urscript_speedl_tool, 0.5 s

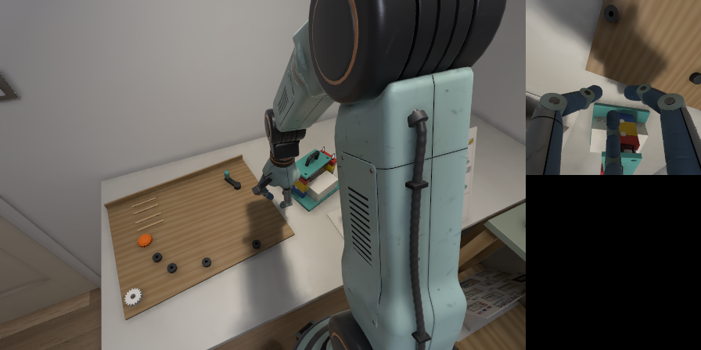R 47 582 441, 1 100 0, -33 0 94, 33, tips 0 -24 147, 21 12 146, -22 12 146. Base. Head -39 48. Camera 721, 0 74 67, 100 0 0

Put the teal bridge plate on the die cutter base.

speedl(in_tool([0.000, 0.000, -0.026, 0.01, 0.00, -1.44]), a=5)
rq_move(195)
set_thumb([0.000, 0.000, 0.000])
set_index([0.000, 0.000, 0.000])
set_middle([0.000, 0.000, 0.000])
set_base([0.000, 0.000, 0.000])
set_head([0.00, 0.00])
